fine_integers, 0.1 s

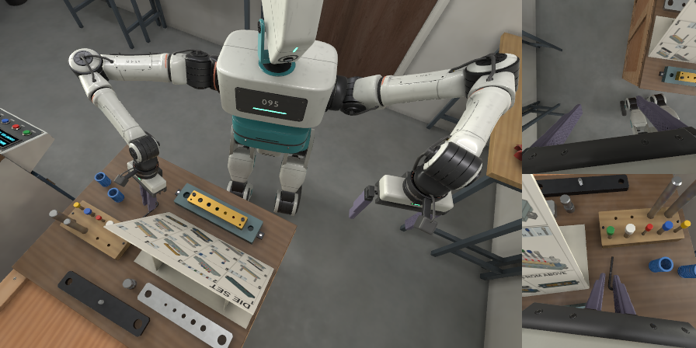R 415 -356 57, 29 -17 -94, -51 -86 -1, 19. L 407 330 298, 0 0 -100, 0 -100 0, 128. Base. Camera 678 58 910, -47 -6 -88, -19 98 4
41459,-35576,5657,29096,-7945,5015,1887,40688,32966,29797,31406,5,-3,12800,0,0,0

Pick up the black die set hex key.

41479,-36106,4453,29072,-7660,5153,1887,40713,32996,29800,31414,4,0,12800,-24,-1,1
